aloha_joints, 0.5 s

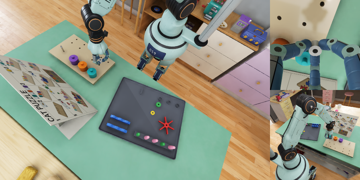R joints 25 28 111 7 34 -106, 403 -199 107, 0 0 -100, 26 97 0, 15, tips 0 -16 146, 13 8 146, -14 8 146. Torso joints 274. Base. Camera 697 154 688, -41 -13 -90, -57 81 14
[0.444, 0.490, 1.929, 0.115, 0.600, -1.843, 0.11, 0.000, -0.016, 0.146, 0.013, 0.008, 0.146, -0.014, 0.008, 0.146, 0.274, 0.000, 0.000, 0.000]

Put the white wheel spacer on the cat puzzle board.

[0.615, 0.648, 1.617, 0.102, 0.754, -1.992, 0.00, 0.000, -0.004, 0.141, -0.003, -0.001, 0.137, 0.001, 0.000, 0.137, 0.274, 0.000, 0.000, 0.000]
